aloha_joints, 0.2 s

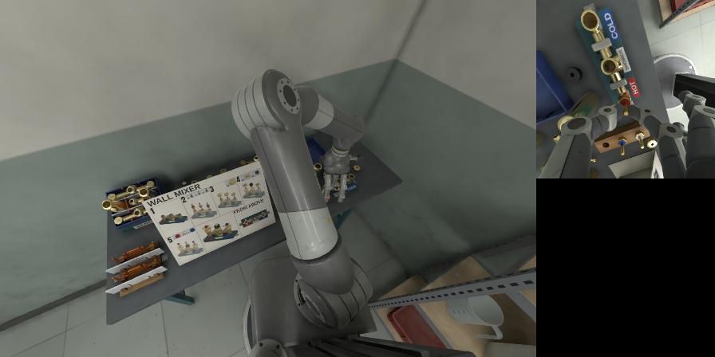R joints -30 44 -66 118 31 66 105, 474 -176 122, -6 1 -100, -99 10 6, 3, tips 0 -14 175, 30 95 176, 0 12 177, -30 95 176. Torso joints 809. Camera 13 147 819, 59 -8 -80, -13 -99 0
[-0.523, 0.772, -1.151, 2.061, 0.536, 1.145, 1.827, 0.02, 0.000, -0.014, 0.175, 0.030, 0.095, 0.176, 0.000, 0.012, 0.177, -0.030, 0.095, 0.176, 0.809]

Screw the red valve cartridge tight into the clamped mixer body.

[-0.553, 0.854, -1.235, 2.063, 0.610, 1.248, 2.119, 0.00, 0.000, 0.003, 0.168, 0.030, 0.095, 0.177, 0.000, -0.015, 0.164, -0.030, 0.095, 0.176, 0.809]
